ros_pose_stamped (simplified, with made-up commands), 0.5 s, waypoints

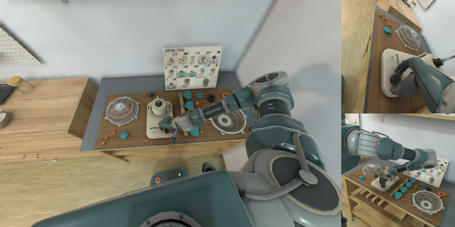R 377 -57 54, 0 -1 -100, 64 76 -1, 43, tips 15 18 125, 24 75 126, 6 76 125, -10 40 62, -22 39 56. Base. Head -14 60. Camera 118 -19 726, 48 -11 -87, -23 -97 0
pose: {position: {x: 0.3774, y: -0.0568, z: 0.0536}, orientation: {x: 0.343, y: 0.939, z: -0.005, w: 0.004}}
gripper: {position: 0.0432}
thumb: {thumb_x: 0.0152, thumb_y: 0.0176, thumb_z: 0.1247}
index: {index_x: 0.0241, index_y: 0.0751, index_z: 0.1256}
middle: {middle_x: 0.0058, middle_y: 0.0765, middle_z: 0.1252}
ring: {ring_x: -0.0102, ring_y: 0.0403, ring_z: 0.0616}
little: {little_x: -0.0216, little_y: 0.0393, little_z: 0.0563}
base: {forward: 0.0000, left: 0.0000, turn_left: 0.000}
head: {pan: -0.236, tilt: 1.052}

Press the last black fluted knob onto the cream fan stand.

pose: {position: {x: 0.3778, y: -0.0564, z: 0.0595}, orientation: {x: 0.343, y: 0.939, z: -0.005, w: 0.004}}
gripper: {position: 0.0425}
thumb: {thumb_x: 0.0148, thumb_y: 0.0180, thumb_z: 0.1243}
index: {index_x: 0.0237, index_y: 0.0750, index_z: 0.1256}
middle: {middle_x: 0.0058, middle_y: 0.0768, middle_z: 0.1250}
ring: {ring_x: -0.0102, ring_y: 0.0403, ring_z: 0.0659}
little: {little_x: -0.0210, little_y: 0.0396, little_z: 0.0593}
base: {forward: 0.0000, left: -0.0001, turn_left: 0.000}
